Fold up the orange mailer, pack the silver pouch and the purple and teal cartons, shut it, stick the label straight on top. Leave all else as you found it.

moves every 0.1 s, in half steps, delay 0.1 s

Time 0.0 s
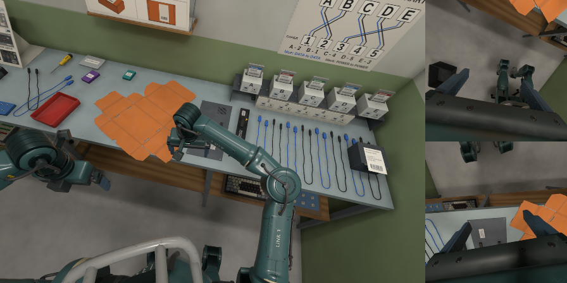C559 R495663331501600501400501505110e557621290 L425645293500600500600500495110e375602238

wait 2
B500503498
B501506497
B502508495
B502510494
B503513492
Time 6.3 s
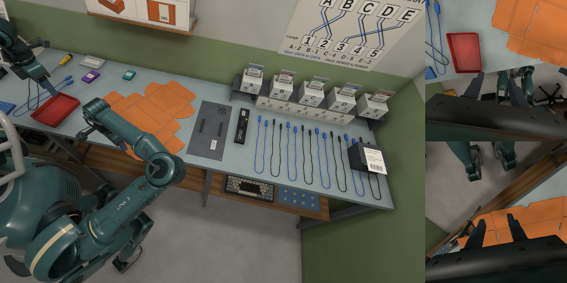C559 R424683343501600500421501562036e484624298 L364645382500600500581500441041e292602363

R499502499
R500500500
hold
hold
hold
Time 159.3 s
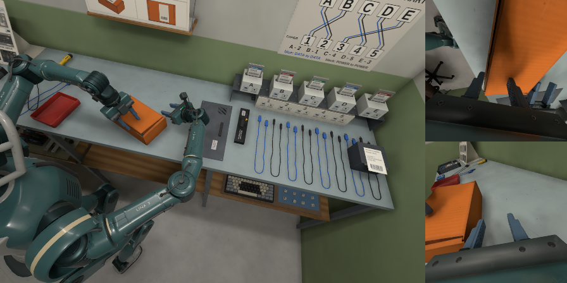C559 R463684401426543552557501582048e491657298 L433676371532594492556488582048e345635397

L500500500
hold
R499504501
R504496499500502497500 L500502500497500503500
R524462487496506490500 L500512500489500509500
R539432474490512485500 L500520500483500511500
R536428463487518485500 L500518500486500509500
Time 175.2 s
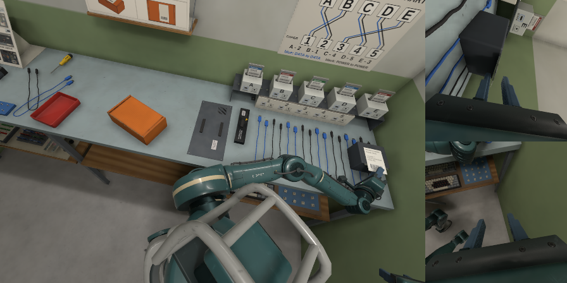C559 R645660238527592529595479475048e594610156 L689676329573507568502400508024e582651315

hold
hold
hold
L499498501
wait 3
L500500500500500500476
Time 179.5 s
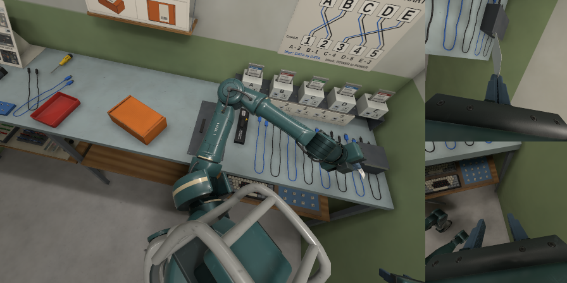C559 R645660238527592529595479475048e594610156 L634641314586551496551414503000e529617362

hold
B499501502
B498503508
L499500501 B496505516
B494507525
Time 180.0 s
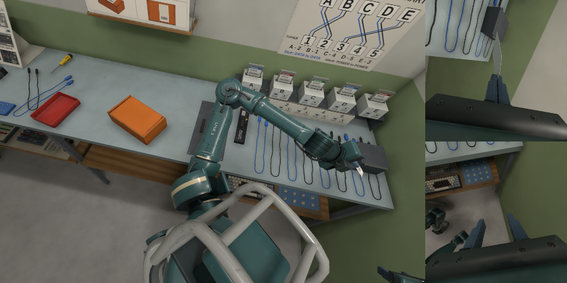C559 R644660242527592530595479478048e595610159 L631641318586551498551414504000e525617364

B492510533
B490512541
B488514548
B486516555
B485518560
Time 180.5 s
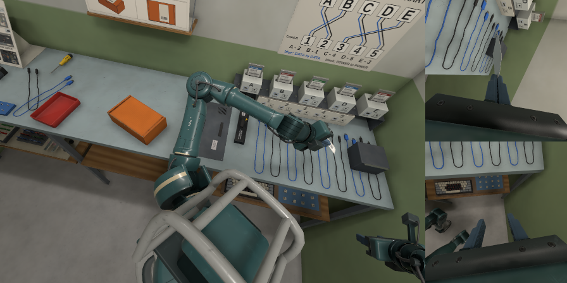C559 R634660269521592533598480494048e599610179 L609641342585551513549414512000e496617369

B483519566
B482520570
B481521574
B480522577
B480522579
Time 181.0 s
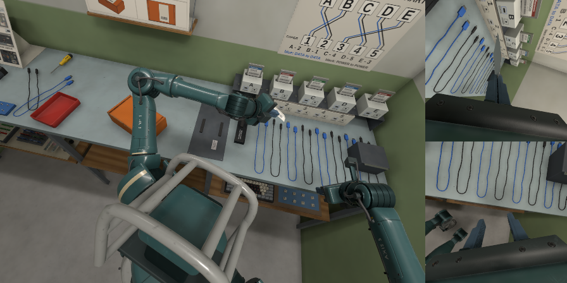C559 R608660308511592538596480521048e599610212 L564641372579551535544414525000e448617367

B479523581
B479523581
B479523581
B480522578
B481522576
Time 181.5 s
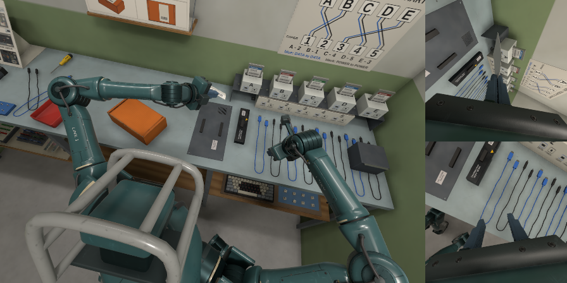C559 R567660342499592540585479549048e588610248 L506641389564551558534414538000e397617349

B482521572
B483519568
B484518563
B486516557
B487515551
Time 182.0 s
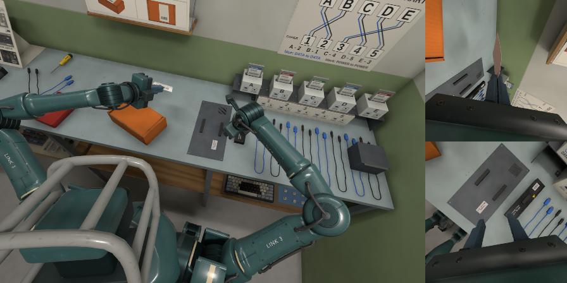C559 R527660360489592538569479569048e571610274 L456641390547551572524414545000e360617323

B489513544
B491511536
B493508528
B495506520
B498504512
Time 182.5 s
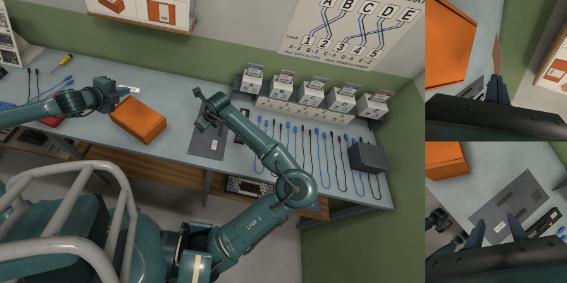C559 R505660364485592537560479577048e560610285 L431641385538551578518414548000e345617307

hold
hold
hold
hold
hold
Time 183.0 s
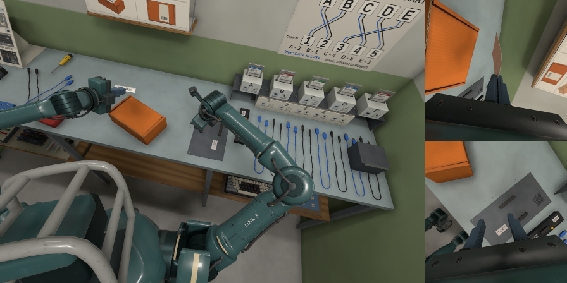C559 R504660365484592536559479578048e559610286 L429641385537551578517414548000e344617306

R452502515500500500460 L498506484507524490500
R407504526500500500460 L500512469514546480500
R391506528500498500460 L494522469517550477500
R405506525e427484546 L501528470517548480500
R421504523 L505530474514540483500
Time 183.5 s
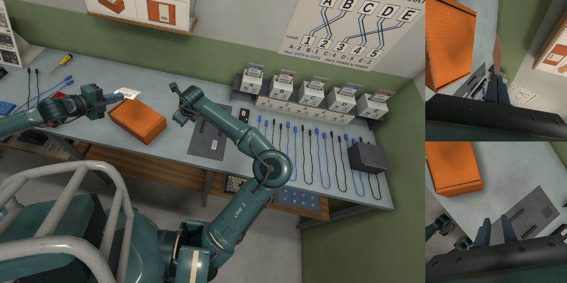C559 R483661371484592536559480578015e545606297 L429645378569534564518406531000e331632300

R431502519 L503530483511532483500
R441502515 L503528489510530484500
R446504515500498500500 L503528489510528487500
R441504518 L501534487511528489500
R434502519 L503544489511526489500
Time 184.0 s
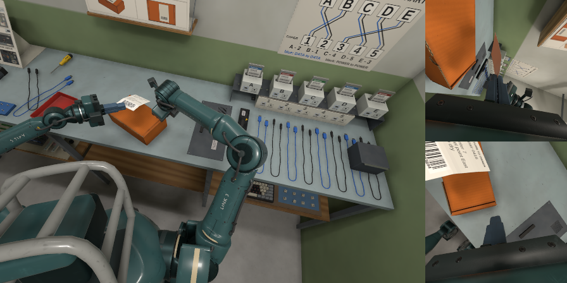C559 R466662375484592536558480579000e530606305 L429654375587518545511402517000e327650299

R428504519 L503554491510526487500
R442504516 L501544493507522490500
R472502509 L501522496
L503504497501502499500
L501500499
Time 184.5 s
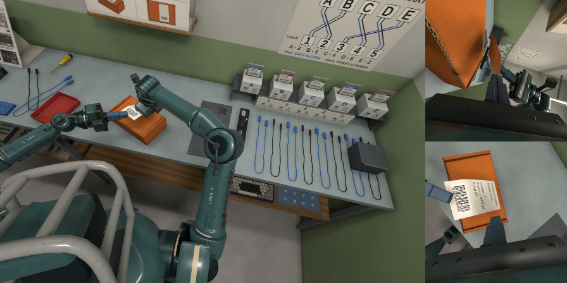C559 R454662379484592536558480579000e520608310 L430662373594510534507401510000e328662300

hold
hold
hold
hold
R501500499 L503500500
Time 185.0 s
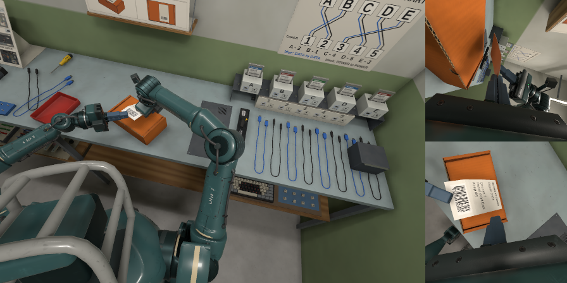C559 R454662379483592536558480579000e520608310 L430662373594510534507401510000e328662300

hold
hold
hold
R488504524 L496520507
R475508548 L492538514
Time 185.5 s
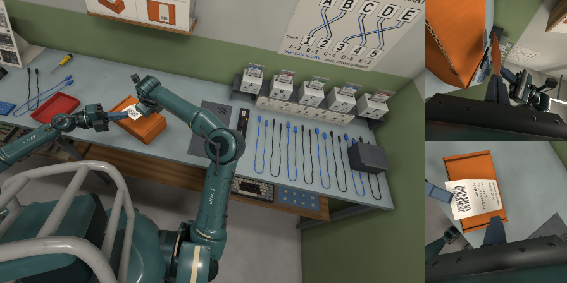C559 R454662380483592536558480579000e518609311 L430664374594510534507401510000e328663301

R468518553 L492542511
R468522544 L496536499
R468528536 L497532494e500532489
R468536527 L494530494
R475542520 L497520497
